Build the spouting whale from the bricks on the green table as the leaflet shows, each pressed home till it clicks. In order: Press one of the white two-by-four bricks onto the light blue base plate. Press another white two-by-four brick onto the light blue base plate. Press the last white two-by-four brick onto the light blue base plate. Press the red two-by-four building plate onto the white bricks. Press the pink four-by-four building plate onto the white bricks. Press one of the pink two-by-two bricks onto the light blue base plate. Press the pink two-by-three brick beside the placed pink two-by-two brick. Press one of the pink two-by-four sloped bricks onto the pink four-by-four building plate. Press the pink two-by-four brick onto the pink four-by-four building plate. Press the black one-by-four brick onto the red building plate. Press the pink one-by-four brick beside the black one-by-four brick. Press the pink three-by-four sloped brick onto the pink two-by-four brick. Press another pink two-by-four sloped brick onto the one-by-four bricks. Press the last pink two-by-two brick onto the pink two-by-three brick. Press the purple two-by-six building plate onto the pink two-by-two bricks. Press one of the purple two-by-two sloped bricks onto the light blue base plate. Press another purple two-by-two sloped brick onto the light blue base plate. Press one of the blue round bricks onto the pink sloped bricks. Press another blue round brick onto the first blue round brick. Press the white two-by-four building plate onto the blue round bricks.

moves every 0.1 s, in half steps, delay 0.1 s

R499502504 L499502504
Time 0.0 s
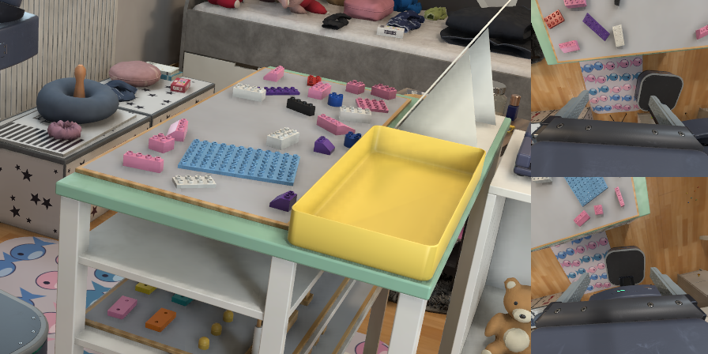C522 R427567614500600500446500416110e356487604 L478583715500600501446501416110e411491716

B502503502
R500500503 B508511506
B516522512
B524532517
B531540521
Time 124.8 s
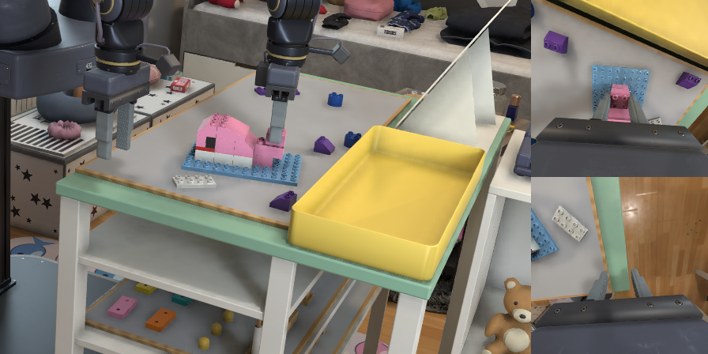C522 R457627562501600500460500408042e427500590 L519628600501600500490500401030e488537668

L494524505
L496514505500500503500
L496506505
L496504505
hold
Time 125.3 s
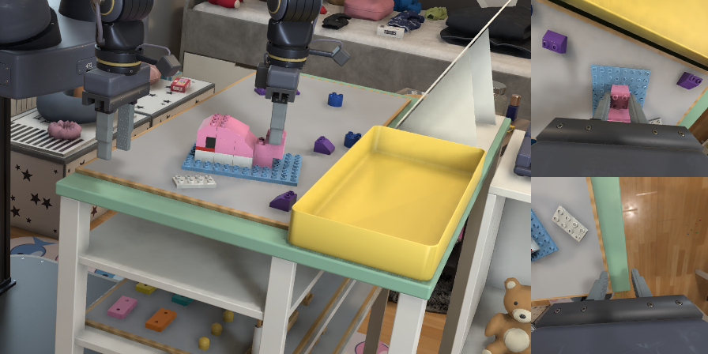C522 R457628562500600500460500408042e427500590 L519628600500600500490500401030e488538668

hold
L495504504500500500515
L495504504500500500507
hold
L496504505
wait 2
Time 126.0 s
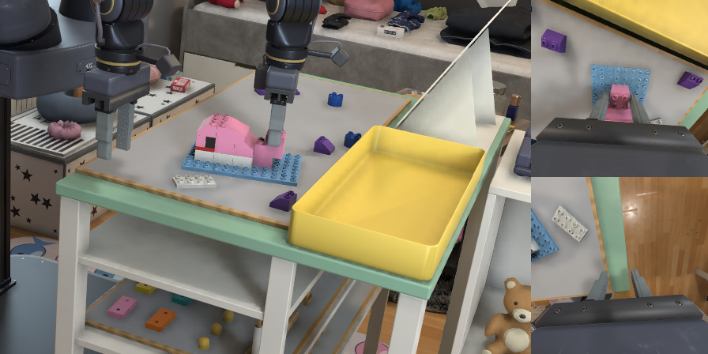C522 R457628562501600500460500408042e427500590 L518629600500600500490500401037e488538668

L498492506
L498480506
L497468508
L498466513
L500474530500496500504e496490502
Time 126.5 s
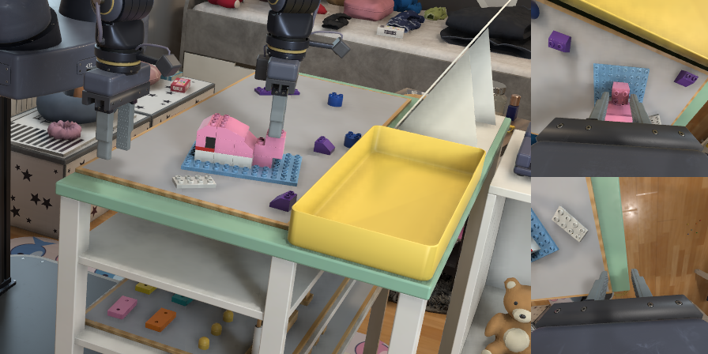C522 R457628562501600500460500408042e427500590 L518624600500600500490500401037e488535669

L502490556500492500500
L503498584500490500500
L504502607500488500500
L505504622500486500500
L503506631500484500500
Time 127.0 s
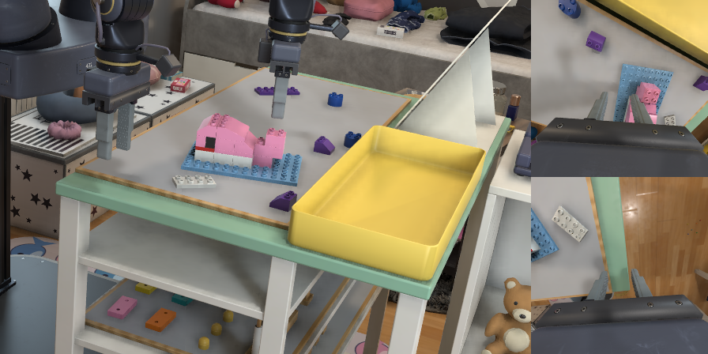C522 R457628562500600500460500408042e427500590 L519622619500600500498500400041e490523681

L504510637500484500500
L505512632502484501500
L505514632502484501500
L504516634500484500500e499476556
L505518635500484500500
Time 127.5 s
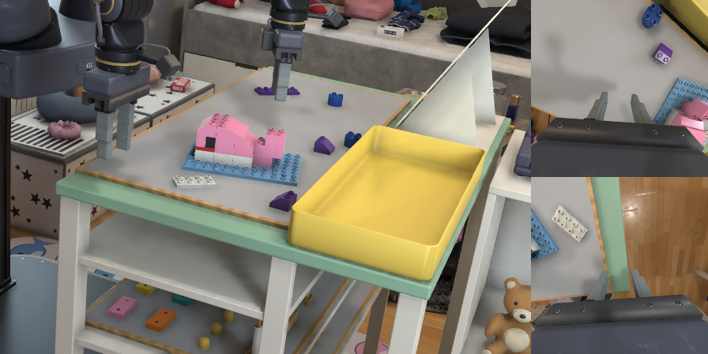C522 R457628562500600500460500408042e427500590 L520624652500600500512500401041e491511701

L505522635500482500500
L505522632502484501500
L503520631502484501500
L505518632500484500500
L505516635500484500500
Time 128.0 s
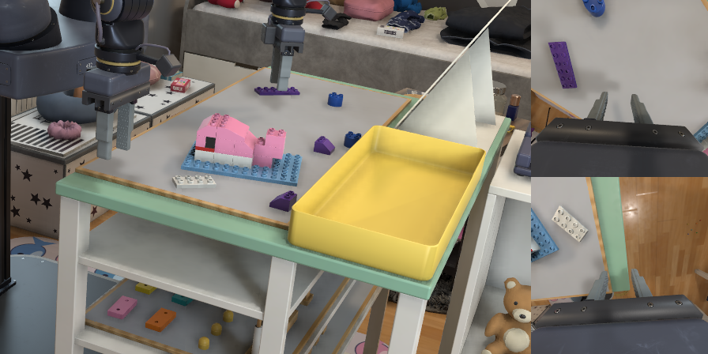C522 R457628562500600500460500408042e427500590 L521629686500600500527500404041e491507719

L503514621499486502500
L503512604500486500500
L503510581500490500500
L504506555500494500500
L502504531
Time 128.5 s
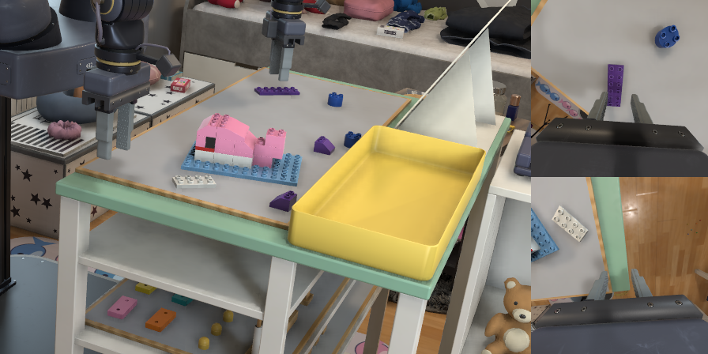C522 R457628562500600500460500408042e427500590 L522632713500600500537500407041e490506735

L501502513502498501500
hold
L502502501500500500500
hold
hold
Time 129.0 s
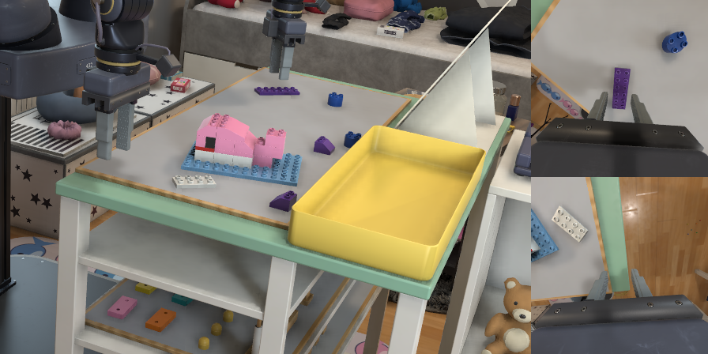C522 R457628562500600500460500408042e427500590 L522632715500600500539500408041e490507737

L500514500
L500526500
L502538501
L503542502
L500536503
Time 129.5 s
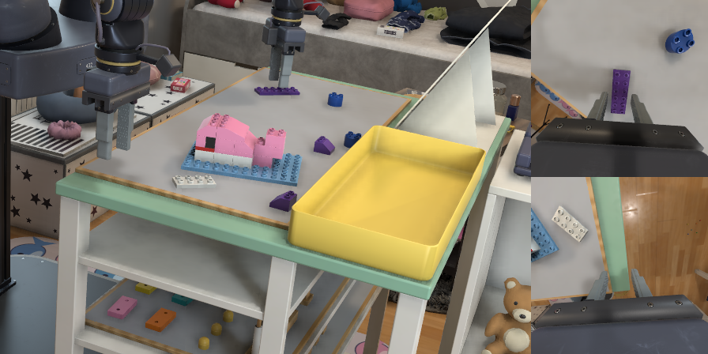C522 R457628562501600500460500408042e427500590 L522637715500600500538500408041e493509736

L499522502498500499460
L499510502498500499460
L500504503500500500460
L500502503
hold
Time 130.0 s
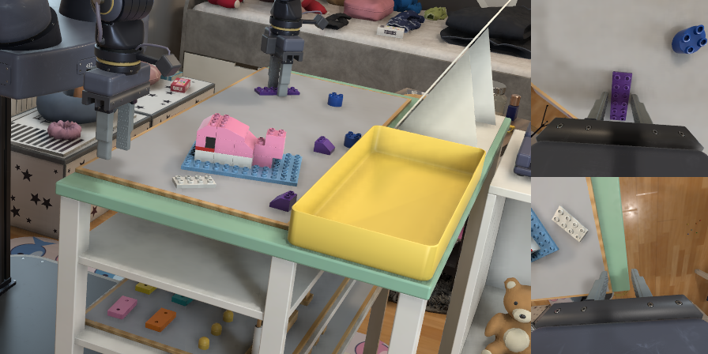C522 R457628562501600500460500408042e427500590 L522641715500600500539500408033e496512735

L499502502500500500490
L500500503500500500490
L500488500500502500490
L500470493497506500500
L500442473497516500500e460456491
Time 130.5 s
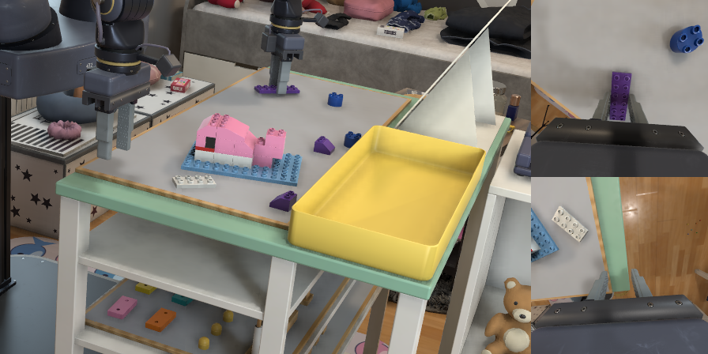C522 R457628562500600500460500408042e427500590 L522639714500600500538500407031e495512734

L498420452500526500500e449448485
L497422419500542500500
L495442395500556500500
L495470378500564500500
L495490375500566500500
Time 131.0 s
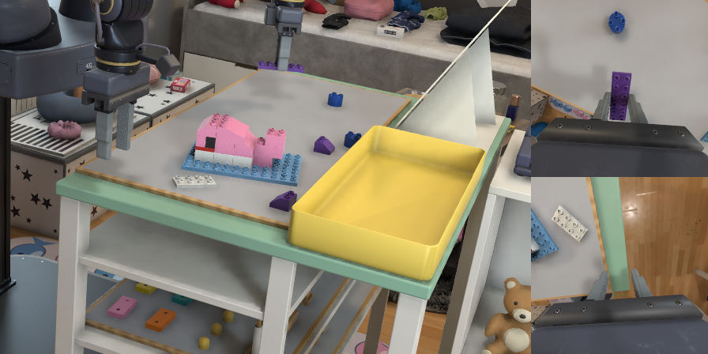C522 R457628562500600500460500408042e427500590 L522622695500600500504500400031e487503733

L494500369499570502500
L495502370499568502500
L494502372500568500500
L494502369498570499500
L493502371498568499500
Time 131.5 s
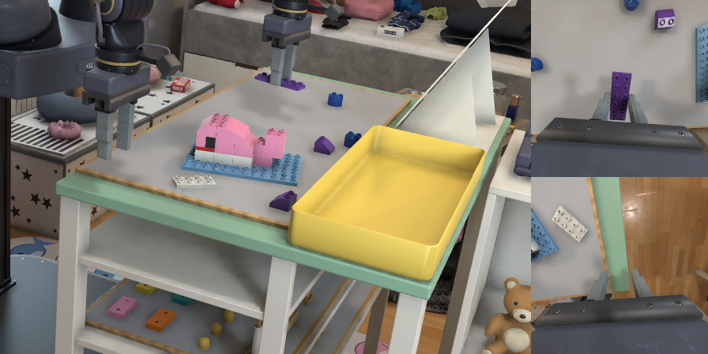C522 R457628562501600500460500408042e427500590 L520621661500600500445500416031e494509717

L494502369499568502500
L494502369500568500500
L494502369498568499500e508570394
L494502369498570499500
L495502375497568500500
